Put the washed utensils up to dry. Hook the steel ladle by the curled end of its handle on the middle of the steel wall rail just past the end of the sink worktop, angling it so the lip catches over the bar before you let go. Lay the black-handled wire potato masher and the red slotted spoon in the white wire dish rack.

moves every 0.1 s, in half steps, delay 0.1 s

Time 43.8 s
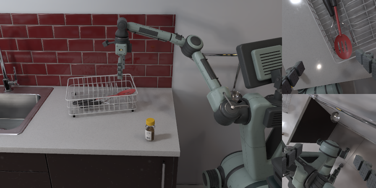C527 R699601594446584506581550530116e771618557 L475634570495600500503500600116e558599571

done
